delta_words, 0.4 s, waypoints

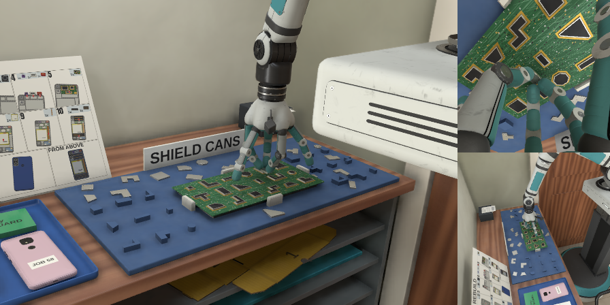R 102 414 1019, 0 100 0, -52 0 85, 11, tips 0 -13 146, 97 -32 141, 8 11 146, -8 10 146, -96 -32 141. Base. Camera 474, 2 36 93, 100 -5 0

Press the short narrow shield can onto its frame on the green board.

R left 16 down 11 near 17 tipaway 0 close 11t500504498i500500500m498497498r502497498l500500500 B500500500
